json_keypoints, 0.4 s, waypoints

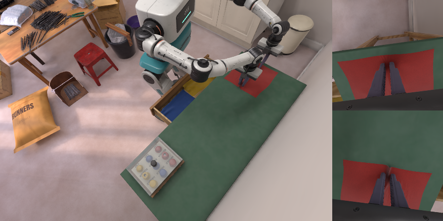R 541 -17 794, 3 10 -99, -97 23 0, 13. L 589 166 794, -2 -10 -100, 97 -24 0, 12. Base. Camera 518 -750 1702, -30 35 -89, 86 49 -10
{"right": {"points": [537.8, -29.1, 913.6, 557.1, -20.5, 794.4, 524.9, -12.7, 794.3]}, "left": {"points": [591.9, 177.9, 913.7, 604.8, 162.6, 794.3, 574.1, 170.0, 794.2]}, "base": [0.0, 0.0, 0.000]}

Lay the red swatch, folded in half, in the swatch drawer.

{"right": {"points": [538.4, -30.3, 909.7, 554.5, -20.9, 790.4, 527.2, -14.2, 790.5]}, "left": {"points": [593.1, 178.9, 909.7, 602.6, 164.2, 790.2, 576.7, 170.5, 790.3]}, "base": [-0.1, 0.0, 0.000]}
